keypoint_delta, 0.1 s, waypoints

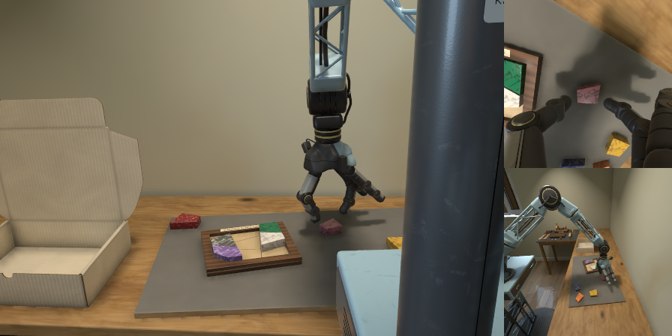R 164 474 1032, 3 100 1, 91 -4 41, 56, tips 0 -41 176, 30 120 161, 0 38 178, -30 125 157. Base. Camera 544, -2 33 94, 100 5 0

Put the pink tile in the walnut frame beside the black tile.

R501509500506501500497501498t500502500i500505496m500497500r500500500 B500500500
